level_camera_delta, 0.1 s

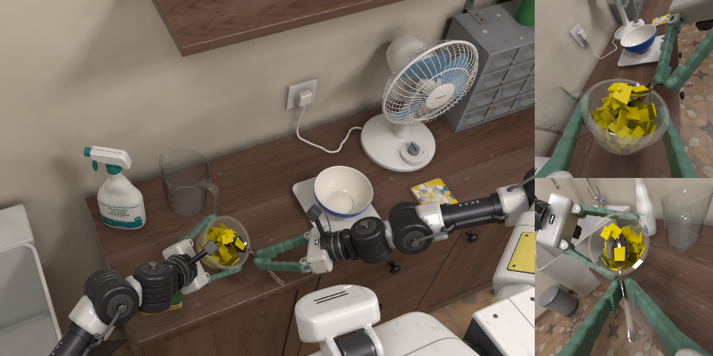R 71 1220 695, -87 49 6, 18 20 96, 6. L -19 1205 720, 48 53 70, 48 51 -71, 107. Camera 1349, 5 80 60, 100 -7 0

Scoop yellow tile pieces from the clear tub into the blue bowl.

R500500500500500500494 L500499500500500500496
